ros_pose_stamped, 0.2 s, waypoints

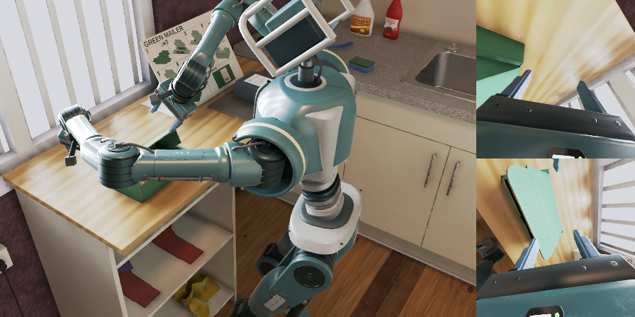R 423 42 1114, 56 -12 -82, 80 -18 57, 68. L 626 159 1006, 29 -37 -88, 96 14 26, 90. Base. Camera -248 1047 1832, 33 -74 -59, -92 -40 -1
right_pose: {position: {x: 0.4228, y: 0.0417, z: 1.1137}, orientation: {x: 0.743, y: 0.598, z: 0.188, w: 0.235}}
right_gripper: {position: 0.0679}
left_pose: {position: {x: 0.6259, y: 0.1588, z: 1.0064}, orientation: {x: 0.654, y: 0.716, z: -0.040, w: 0.242}}
left_gripper: {position: 0.0898}
base: {forward: 0.0000, left: 0.0000, turn_left: 0.000}

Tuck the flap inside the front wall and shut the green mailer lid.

right_pose: {position: {x: 0.4233, y: 0.0410, z: 1.1130}, orientation: {x: 0.743, y: 0.597, z: 0.188, w: 0.235}}
left_pose: {position: {x: 0.6268, y: 0.0949, z: 0.9976}, orientation: {x: 0.703, y: 0.673, z: -0.046, w: 0.225}}
base: {forward: 0.0001, left: 0.0000, turn_left: 0.000}
